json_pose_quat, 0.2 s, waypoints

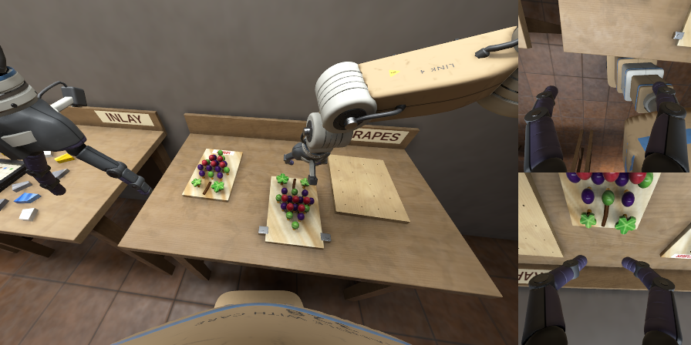R 483 -136 170, 50 -4 -86, 10 100 1, 48, tips 0 -32 146, 0 32 147. L 274 272 320, 0 0 -100, 0 -100 0, 126, tips 0 75 146, 0 -74 147. Base. Camera 97 2 558, 66 0 -75, -1 -100 0
{"right": {"position": [0.483, -0.136, 0.170], "rotation": [0.260, 0.049, 0.964, -0.010], "gripper": 0.048, "thumb": [0.000, -0.032, 0.146], "index": [0.000, 0.032, 0.147]}, "left": {"position": [0.274, 0.272, 0.320], "rotation": [0.001, 1.000, 0.000, -0.001], "gripper": 0.126, "thumb": [0.000, 0.075, 0.146], "index": [0.000, -0.074, 0.147]}, "base": [0.000, 0.000, 0.000]}

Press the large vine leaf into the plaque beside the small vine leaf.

{"right": {"position": [0.455, -0.187, 0.175], "rotation": [0.256, 0.050, 0.965, -0.012], "gripper": 0.053, "thumb": [0.000, -0.035, 0.146], "index": [0.000, 0.035, 0.147]}, "left": {"position": [0.274, 0.271, 0.320], "rotation": [0.000, 1.000, 0.000, -0.001]}, "base": [0.000, 0.000, 0.001]}
